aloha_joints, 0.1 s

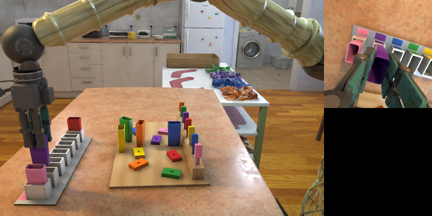R joints 124 25 1 55 -16 -67 27, 925 -561 142, 0 -1 -100, -66 -75 0, 23. Torso joints 648. Base. Camera 1112 126 454, -62 -71 -34, -76 66 1
[2.158, 0.429, 0.017, 0.956, -0.276, -1.171, 0.476, 0.20, 0.648, 0.000, 0.000, 0.000]

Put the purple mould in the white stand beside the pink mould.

[2.167, 0.428, 0.014, 0.980, -0.277, -1.154, 0.483, 0.19, 0.647, 0.000, 0.000, 0.000]
